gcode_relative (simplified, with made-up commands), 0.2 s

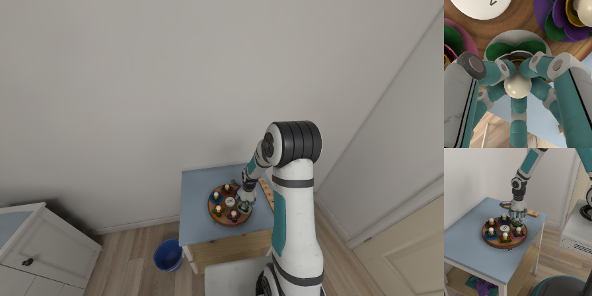R 477 -20 69, 0 0 -100, -20 -98 0, 22, tips 0 -19 146, 17 -7 146, 12 14 146, -11 16 147, -18 -6 147. Base. Camera 28 176 873, 77 -10 -63, -13 -99 0

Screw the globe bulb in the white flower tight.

G91 G1 X0.5 Y0.7 Z-0.2 A0.0 B0.0 C-21.8 S7.1
M100 (middle) -1.1 1.0 0.7
